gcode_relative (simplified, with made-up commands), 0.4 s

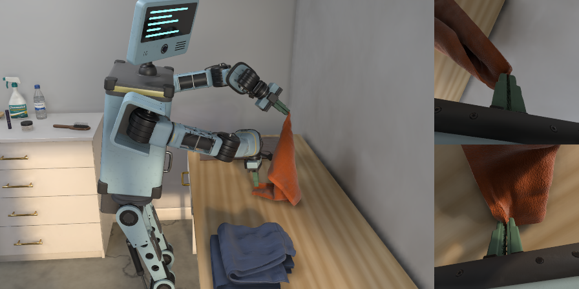R 484 64 848, 12 -14 -98, -37 -93 8, 4. L 568 -29 1226, 77 1 -63, 61 28 74, 3. Base. Camera 109 -1669 1772, 10 92 -38, 99 -10 1

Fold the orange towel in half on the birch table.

T1 G91 G1 X-16.8 Y-9.9 Z19.3 A2.8 B-1.6 C3.0 S0.0
T2 G91 G1 X1.4 Y11.2 Z7.8 A-5.7 B1.9 C3.7 S2.5
